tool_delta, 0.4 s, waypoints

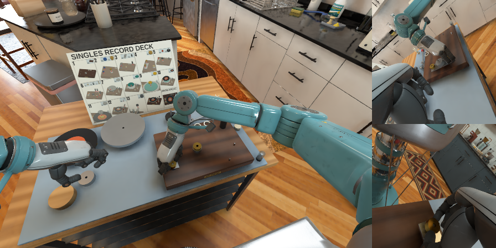R -47 498 256, 1 100 0, -61 0 -79, 11, tips 17 28 107, 18 64 108, 6 43 74. L -241 387 179, 0 100 0, -74 0 -68, 19, tips 17 -23 106, 17 -70 108, 6 -44 74. Base. Head -18 49. Camera 561, 0 75 66, 100 0 0

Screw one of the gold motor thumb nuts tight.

R502497501500500596489t501510496i502489495m500500495 L501500500500500501499t500500500i500500500m500500500 B500501500
